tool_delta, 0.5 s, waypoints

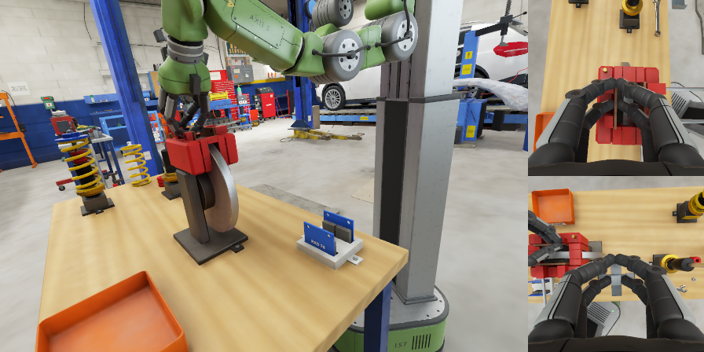R -226 -18 690, -33 91 -26, -62 0 78, 0, tips 19 -7 146, 18 6 146, -18 14 146, -18 -14 146. L -182 50 541, -34 85 41, 78 0 63, 0, tips 18 6 147, 18 -6 147, -18 -8 146, -18 8 147. Base. Camera 331, -4 32 95, 99 11 0

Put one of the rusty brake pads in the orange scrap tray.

R500500500t500502499i500497499m500495499r500505499 L519500470t500497498i500505498m500504498r500496498 B500500500
